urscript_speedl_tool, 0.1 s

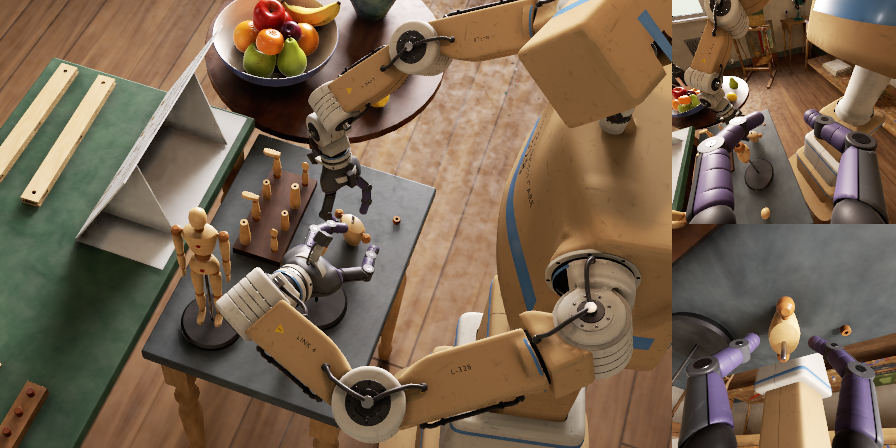R 79 1648 1159, 21 95 -24, 75 0 67, 53, tips 0 -35 146, 0 35 147. L 69 1270 848, 59 35 72, 77 4 -64, 43, tips 0 30 146, 0 -30 147. Base. Camera 2464, 2 82 57, 100 -3 0

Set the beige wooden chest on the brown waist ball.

speedl(in_tool([0.000, 0.002, 0.064, 0.00, 0.00, 0.00]), a=5) # right
rq_move(152) # right
set_thumb([0.000, 0.029, 0.000]) # right
set_index([0.000, -0.027, 0.000]) # right
speedl(in_tool([0.000, 0.000, 0.000, 0.00, 0.00, 0.00]), a=5) # left
rq_move(167) # left
set_thumb([0.000, 0.000, 0.000]) # left
set_index([0.000, 0.000, 0.000]) # left
set_base([0.000, 0.000, 0.00])
